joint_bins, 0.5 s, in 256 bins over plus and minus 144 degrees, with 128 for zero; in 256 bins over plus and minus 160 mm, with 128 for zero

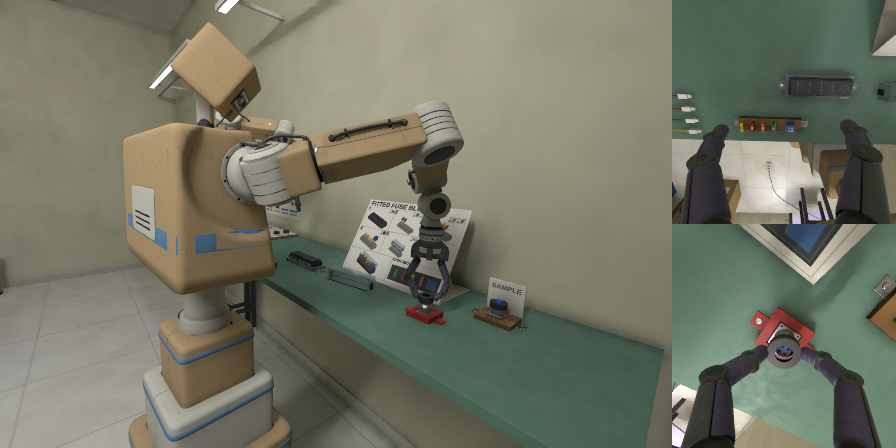R joints 116 41 -133 91 -63 18 -162, 429 -379 861, 0 0 -100, 47 -88 0, 34, tips 0 -25 146, 0 25 146. L joints 134 21 -130 80 -75 42 -129, 454 280 1027, 0 0 -100, 0 -100 0, 126, tips 0 75 146, 0 -74 147. Torso joints 450. Base. Camera -264 -746 1168, 69 71 -17, 72 -69 2

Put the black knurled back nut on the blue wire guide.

127 128 128 128 129 127 128 38 128 128 128 128 128 128 128 128 128 128 128 128 128 255 128 128 128 128 128 128 128 128 128 128
